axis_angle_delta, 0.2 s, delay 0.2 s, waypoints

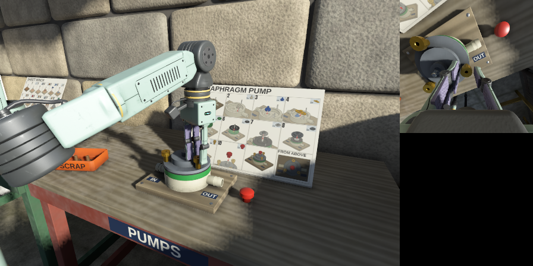R 480 -432 123, 0 0 -100, -42 -91 0, 33. Base. Camera 7 -710 372, 82 47 -33, 49 -87 -1

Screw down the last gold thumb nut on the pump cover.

position: 0.0 0.1 0.0; rotation: 0.00 0.01 -1.00 35.4; gripper: 1.7
base: 0.1 0.0 0.0
